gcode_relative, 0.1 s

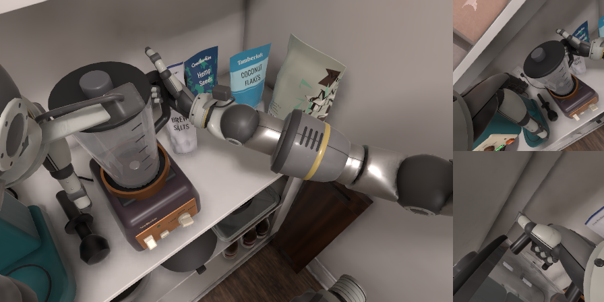R 696 133 322, 33 93 15, 94 -34 5, 0, tips 68 67 60, 17 35 54, 4 35 54, -8 32 50, -22 32 83. L 537 262 398, 0 0 -100, -100 0 0, 81, tips 13 10 103, 18 -89 104, 3 -89 105, -11 -90 102, -24 -88 86. Camera 312 223 652, 45 -36 -82, -61 -79 1

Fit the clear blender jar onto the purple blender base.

T1 M100 (index) 0.0 -1.8 3.9
T1 M100 (middle) 0.7 -0.3 6.2
T1 M100 (ring) 0.2 -1.3 5.9
T1 M100 (little) -1.0 6.5 3.5
